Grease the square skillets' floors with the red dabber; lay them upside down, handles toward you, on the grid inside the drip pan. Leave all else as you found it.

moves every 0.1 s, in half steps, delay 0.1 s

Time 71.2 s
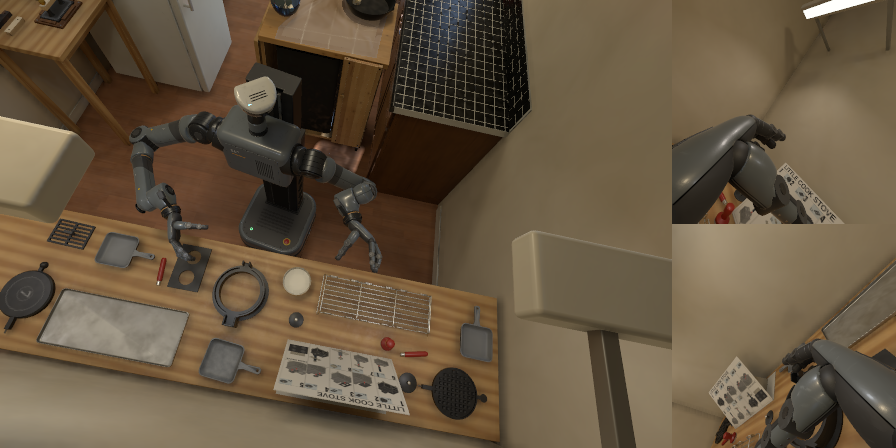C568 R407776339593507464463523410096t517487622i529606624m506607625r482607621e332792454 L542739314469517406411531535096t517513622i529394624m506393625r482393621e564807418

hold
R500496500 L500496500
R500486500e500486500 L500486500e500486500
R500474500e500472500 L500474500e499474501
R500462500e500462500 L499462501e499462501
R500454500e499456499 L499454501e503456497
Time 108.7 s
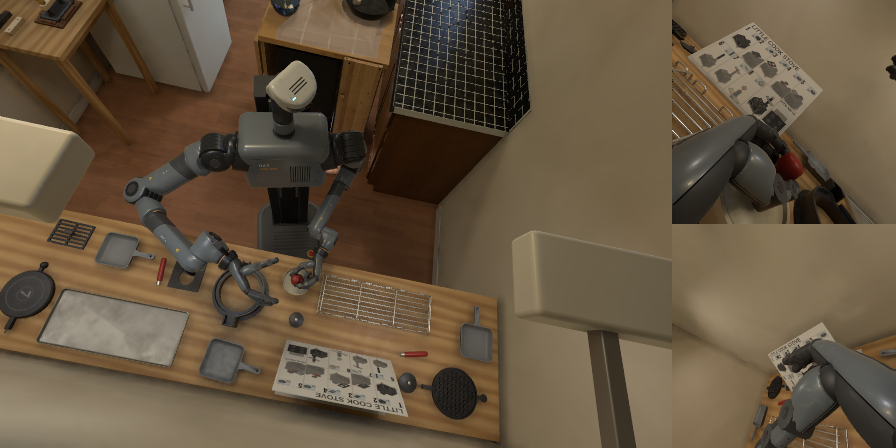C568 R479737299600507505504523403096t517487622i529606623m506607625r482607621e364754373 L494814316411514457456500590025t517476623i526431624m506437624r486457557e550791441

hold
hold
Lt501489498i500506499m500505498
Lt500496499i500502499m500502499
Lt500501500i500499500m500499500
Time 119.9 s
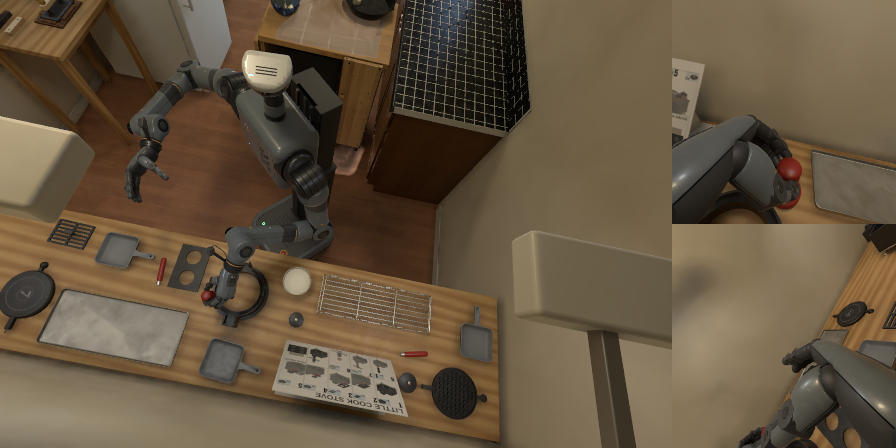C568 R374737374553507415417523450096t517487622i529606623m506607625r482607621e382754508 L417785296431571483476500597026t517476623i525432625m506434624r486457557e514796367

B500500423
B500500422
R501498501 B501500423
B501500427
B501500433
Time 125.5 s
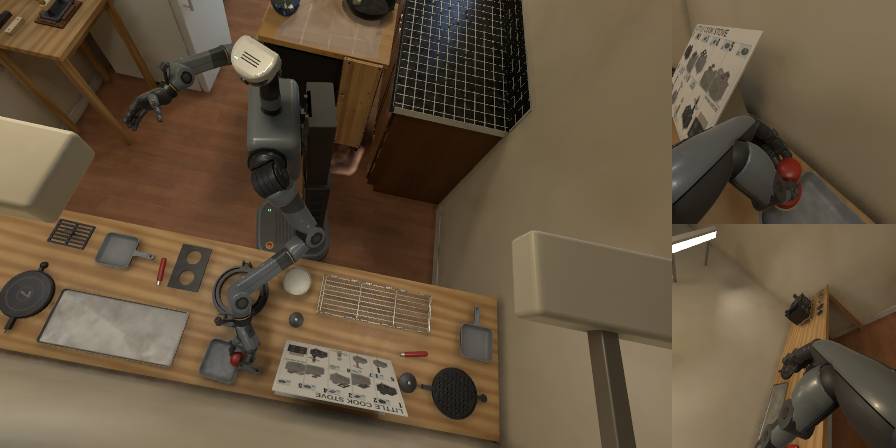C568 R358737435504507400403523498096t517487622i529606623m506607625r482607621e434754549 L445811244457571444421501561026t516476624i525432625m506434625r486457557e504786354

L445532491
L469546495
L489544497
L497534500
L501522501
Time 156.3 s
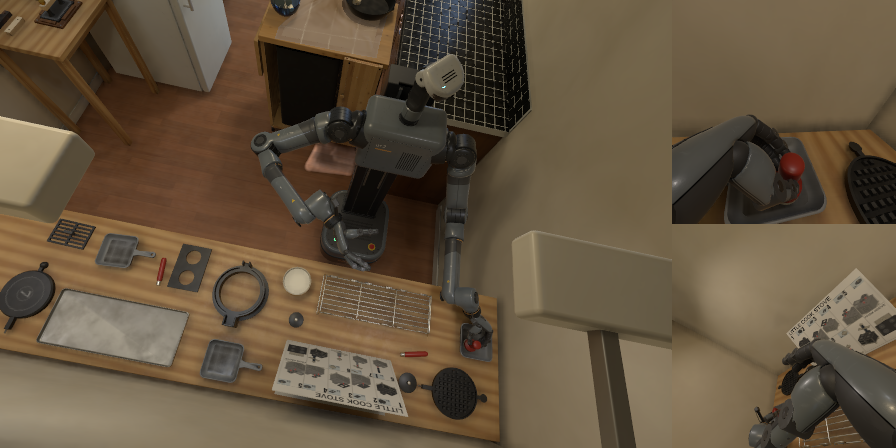C568 R553737325598507479478523405096t517487622i529606623m506607625r482607621e462754427 L676822257488572432401494511024t517475623i526431625m506436625r486457557e657788383

L551502491e523486491
L552504495
L536504515
L519502538500500500500
L512502551
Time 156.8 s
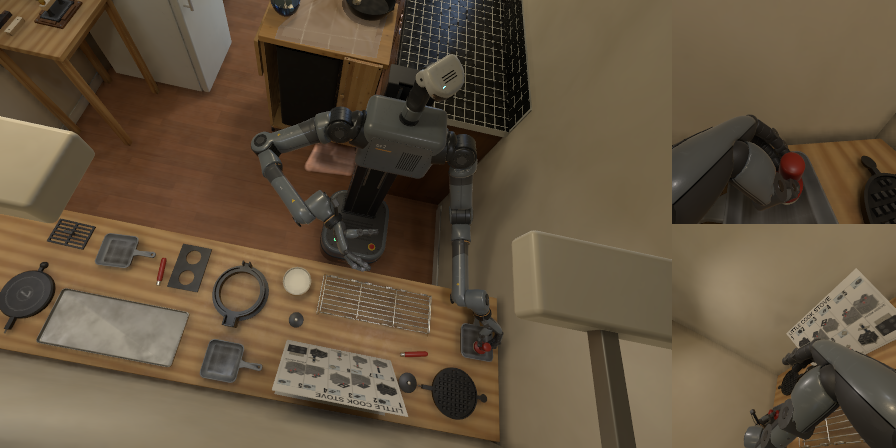C568 R553737325598507479478523405096t517487622i529606623m506607625r482607621e462754427 L686822258487572432401493511024t517475623i526431625m506437625r486457557e661785381

L508504549
L486504534
L463502520
L451502511e487510513
L451502505e487506504
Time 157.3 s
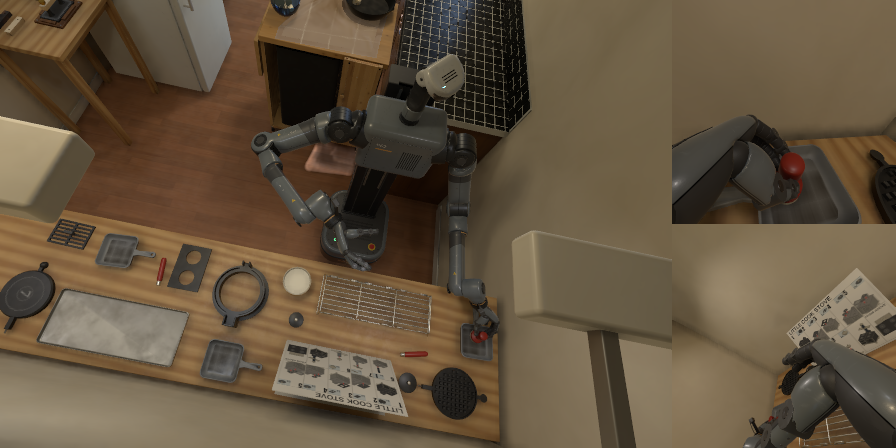C568 R554737325598507479478523405096t517487622i529606623m506607625r482607621e462754427 L683822267488572432401494511024t517475623i526431625m506437625r486457557e662790391

L464502485
L481502462
L488502449
L494502452
L515502467
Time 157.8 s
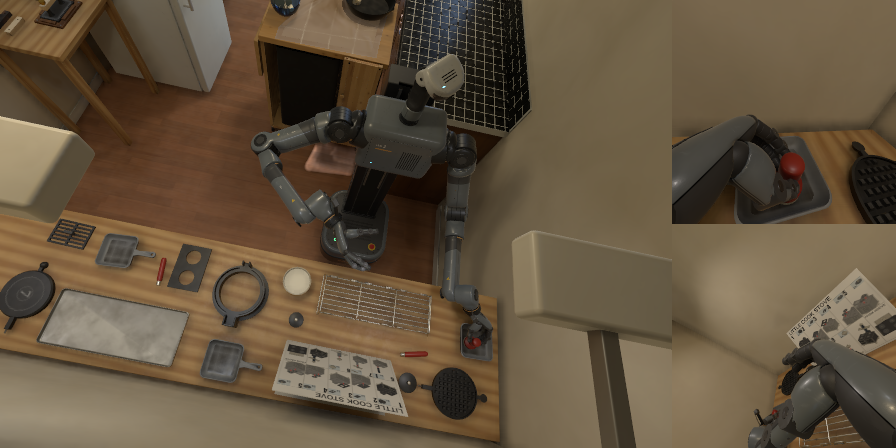C568 R553737325598507479478523405096t517487622i529606623m506607625r482607621e462754427 L676822259488572432401494511024t517475623i526431625m506437625r486457557e658788385

L538502484
L551502491
L551502494
L536502515
L519502538e523514539
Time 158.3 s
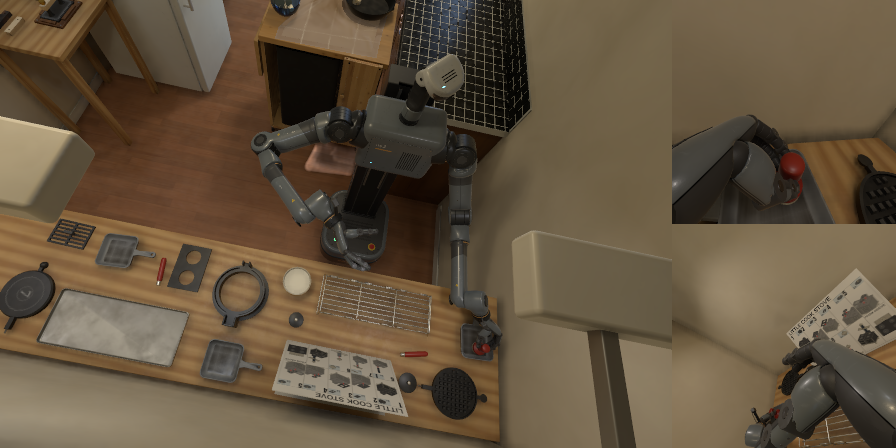C568 R553737325598507479478523405096t517487622i529606623m506607625r482607621e462754427 L686822256488572432401494511024t517475623i526431625m506437625r486457557e660785380

L509502551t500487497
L506502551
L486504534
L462504519
L448504511
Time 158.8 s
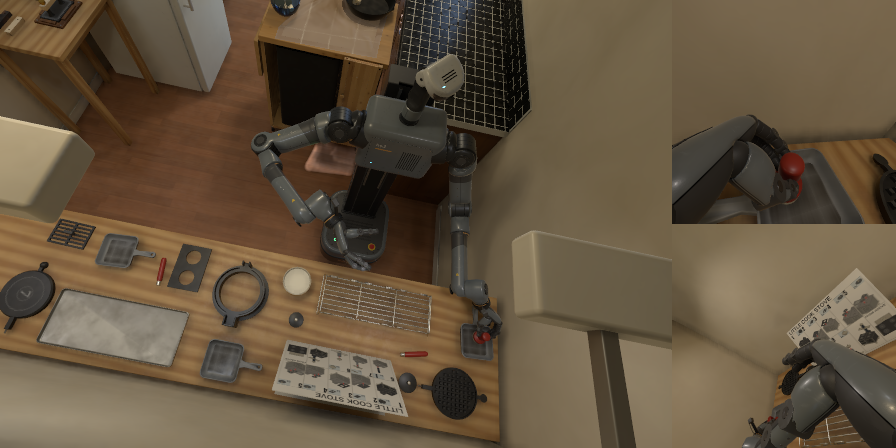C568 R554737325598507479478523405096t517487622i529606623m506607625r482607621e462754427 L686822266488572432401494511024t516475623i526431625m506436625r486457557e664789391

L448504505
L463504484
R500500500 L478504462
L485504449e491480452
L492504451
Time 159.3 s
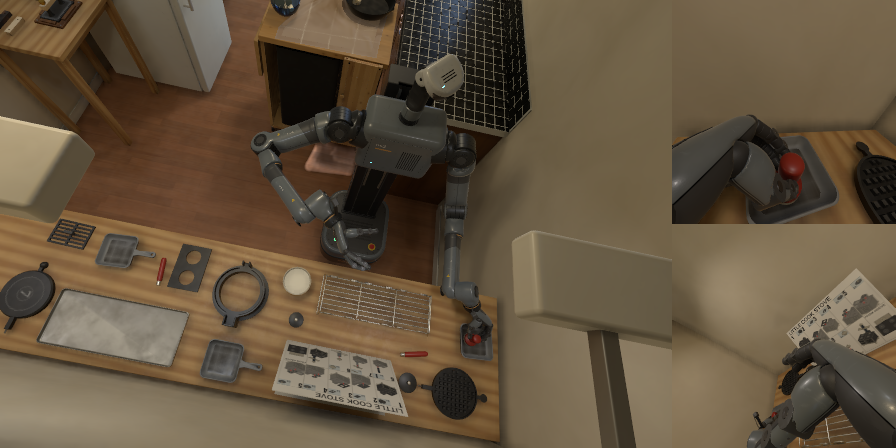C568 R553737326598507479478523405096t517487622i529606623m506607625r482607621e462754427 L676822262488572432401494511024t516475623i526431625m506436625r486457557e659790388

L517504466
L539502483
L551502491
R504500499 L548504491t503487497
L531502494
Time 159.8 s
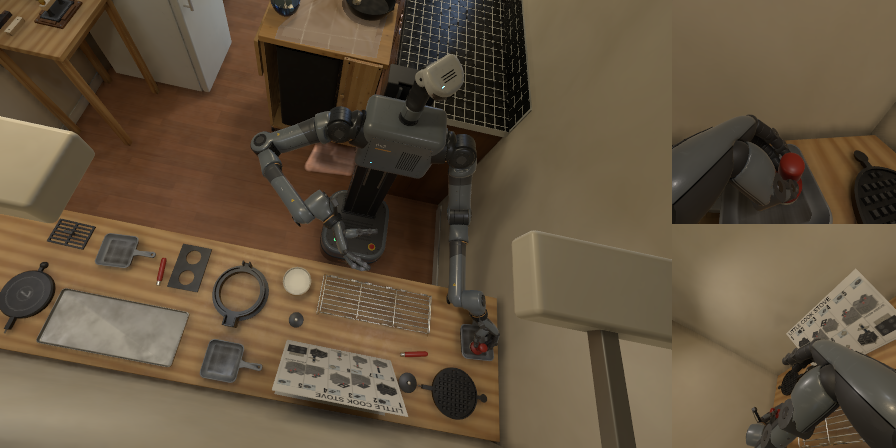C568 R553737325598507479478523405096t517487622i529606623m506607625r482607621e462754427 L683822255487572432401493511024t516475623i526431625m506436625r486457557e660785380

hold
L503502500
hold
L501496501
L501464501
